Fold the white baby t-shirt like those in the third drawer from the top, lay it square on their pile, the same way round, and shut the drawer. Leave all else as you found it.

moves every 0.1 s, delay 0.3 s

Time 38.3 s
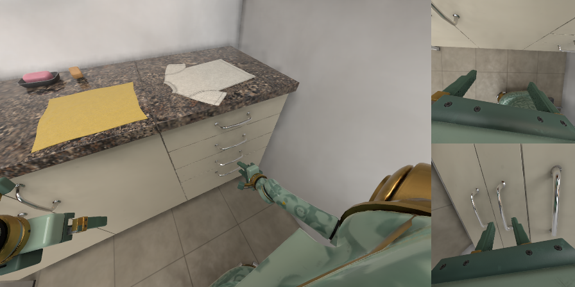C549 R531656347461548578478412543036e596603253 L418597267493596528597499526110e375519203 E469549

hold
hold
R500498500 L500498500
R500494500e499496498 L500493499e500499497
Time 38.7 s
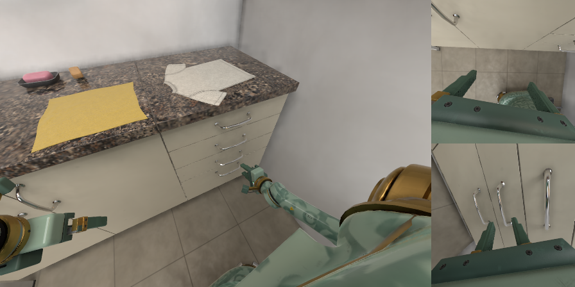C549 R533653343461548578478412543036e599601249 L418597267493596528597499526110e375519203 E469549

R500487500501500500500e498491497 L500487499e501496495
R500481500e499486498 L501481499501500500500e502490494
R500476500e501482499 L501476499e503486493
R500472500e503479500 L500472499e504483492
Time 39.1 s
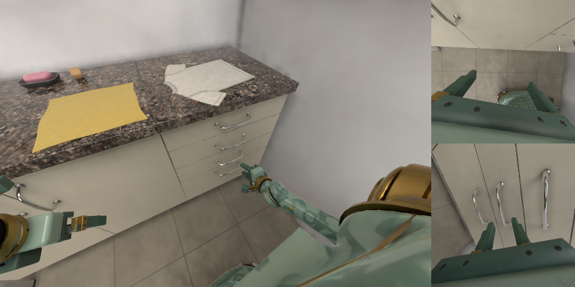C549 R532652343461548579478412543036e599602249 L418596268493596528597500526110e375520203 E469549

R500473499e503479500 L500473499e504481493
R500476499e502480500 L500477499e504482495
R500479500e501481500 L500479500e504483496
R500478500e500481500 L500478500e504482496
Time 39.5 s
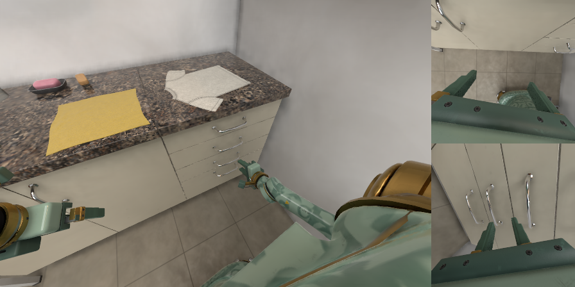C549 R530651348461547579478412542036e597604253 L416595272493595529597499526110e373523204 E469549

R500478500e500481499 L500478499e504482496
R500479500e500481499 L501478499e504482496
R500479500e500481500 L500479500e504482497
R500479499e500481499 L500479500e504482497
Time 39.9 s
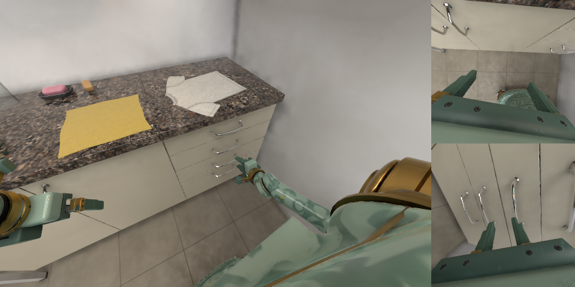C549 R527651352461547579478412542036e595605257 L413595277493595529597499526110e373525206 E469549

R500480499e500481499 L500480500e504483497
R500480500e499481499 L500480500e504484497
R500479500e499480499 L500479500e504484497
R500478499e499480499 L500478499e504483497
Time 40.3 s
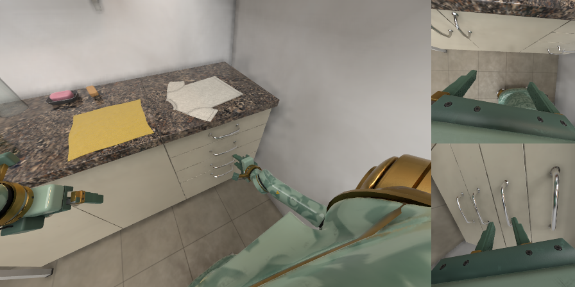C549 R525652356461547579478412542036e592606261 L410595281493595529597499526110e372527208 E469549

R500480499e499481498 L500481499e504485497
R500485499e496483498 L500485500500500500500e503488498
R500492499499500500500e495488497 L500491500499500500500e502495499
Le501501500
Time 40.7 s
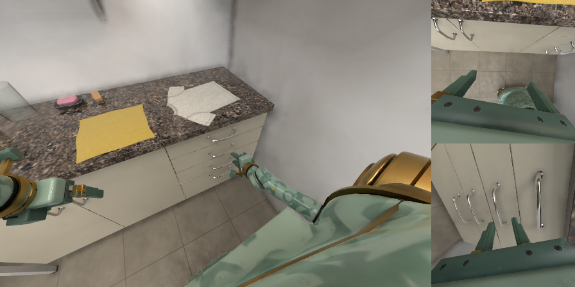C549 R522652360461547579478412542036e590608264 L408596285493595529597499526110e371529210 E469549

hold
hold
L500499500
hold
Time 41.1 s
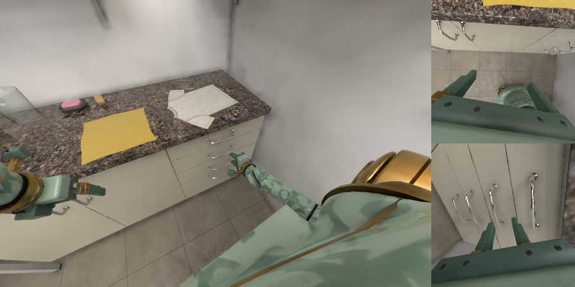C549 R521655362461548579478412543036e587608265 L407599287493596528597500525110e371532212 E469549

hold
R498495502502499500500
R494485506507495498500
R488473511513491497500
R481461514519487495500
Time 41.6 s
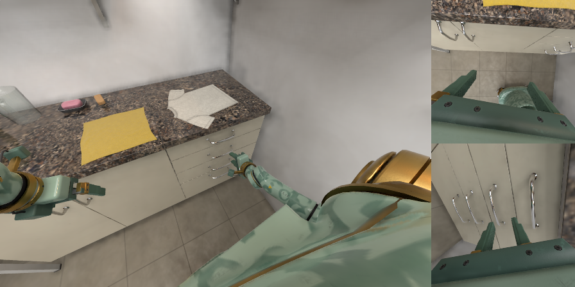C549 R521655362461548579478412542036e587608265 L407599287493596528597500526110e371532212 E469549

R475449515525483494500
R470437512531479492500
R467429505536476489500
R463424495541473487500
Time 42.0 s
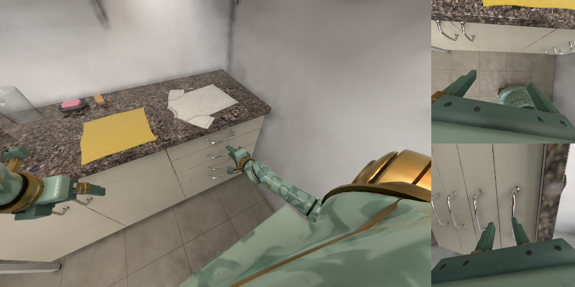C549 R515642367451533581468407518036e587607268 L407599287493596528597500526110e371532212 E469549

R461421484547471485500
R462427471551470484500e506489526
R465433458556468482500e506487528
R471447448558467481500e507484528
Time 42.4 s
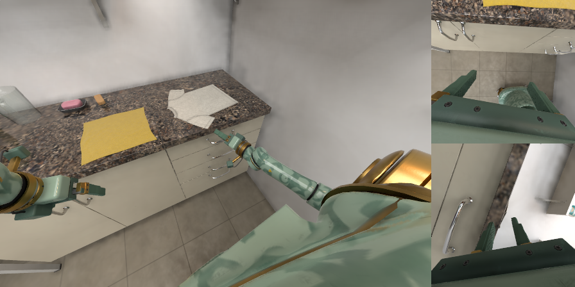C549 R500612367426502567458421456036e590604277 L407599287493596528597500526110e371532212 E469549

R479462442561467480500e507481528
R490479442562467479500e507480527
R501496446562467478500e507478526
R512511457560467477500e507476524
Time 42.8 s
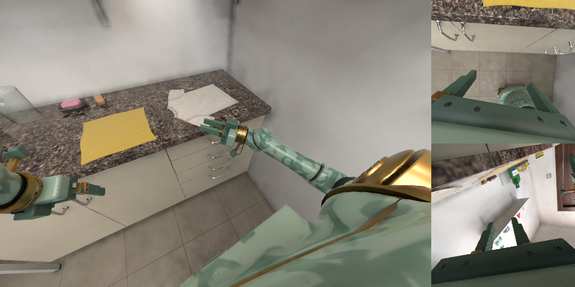C549 R486587349403490520481493402036e593598289 L407598287493596528597500526110e371532212 E469549

R523520469559467476500e507474523
R533525484557469475500e508474521
R540525499553471474500e508474519
R544520512549472473500e507474517
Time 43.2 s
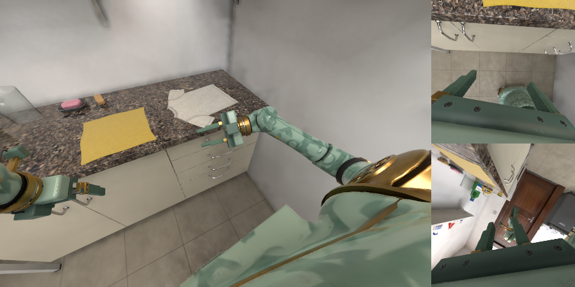C549 R488587328406526477535570437036e597589299 L407599287493596528597500526110e371532212 E469549

R546514522544475473500e506475514
R546507527538478475500e506478511
R543501530533481476500e505480509
R538495529528485478500e504482508
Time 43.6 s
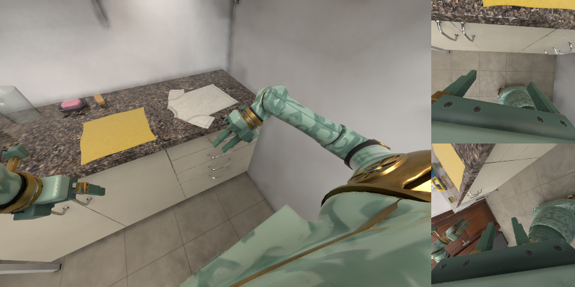C549 R505596329437575481573566517036e600578307 L407598287493596528597500526110e371532212 E469549

R533491526524488481500e504485505
R527490520518491484500e503488504
R520491515513494488500e502491503
R512495509508496493500e500494502
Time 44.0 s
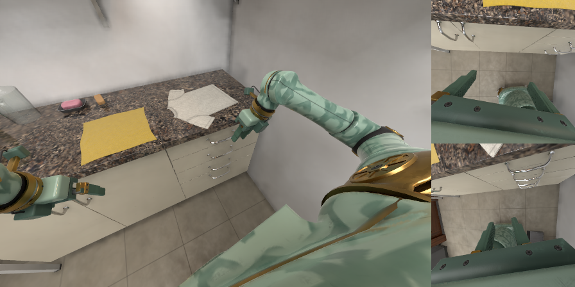C549 R522596341467594508578522559036e603570310 L407599287493596528597500526110e371532212 E469549

R505498504503498497500e500498501
hold
hold
R485500508 L507499515500495500460
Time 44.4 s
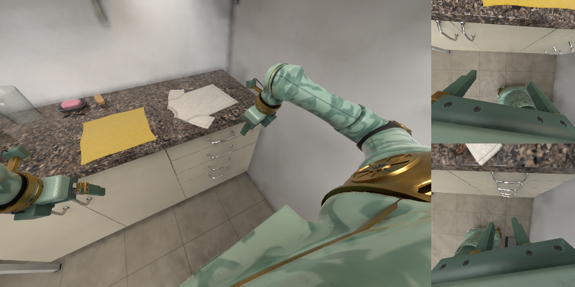C549 R529593347480595522574500567036e604566311 L407598287493596528597500525110e371532212 E469549

R470501516499499499500 L513498531500491500460
R463502521499498499500e456518525 L516499540499489499460
R462502520500497499500e455517521 L516499540499489499466
R463501519e456513518 L517498538500489500500
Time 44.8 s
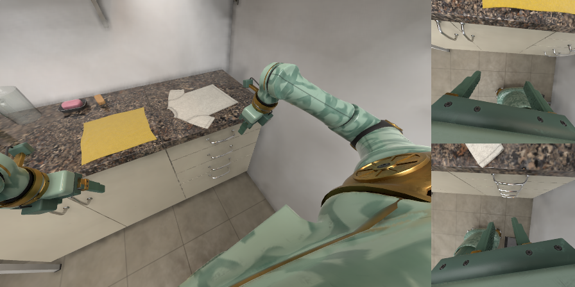C549 R526593350480596522574500568036e601567314 L409598291492596528595500530078e372532215 E469549

R464501519500498500500e457509515 L517497538500488500500
R464502519499498500500e458507513 L517498538500489499500
R463502520500498500500e457506511 L517498538500489499500
R463502519500498500500e457505509 L516499538500489499500
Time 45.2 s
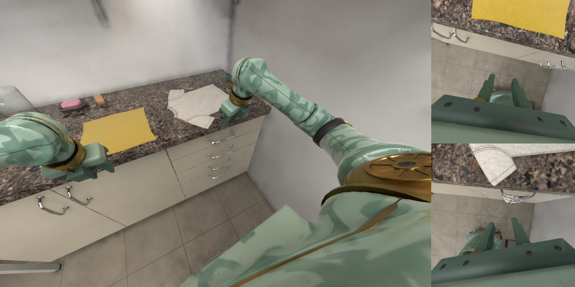C549 R510594358481596520572500570036e583573323 L416598307488596525589500545036e379529235 E469549

R465502519500498500500e457502506 L516499538500489500500
R464502520500498499500e456500504 L517499538500489500500
R464502520500498499500e456498503 L516498538500489500500
R464503519500498500500e457496502 L516498538500488499500
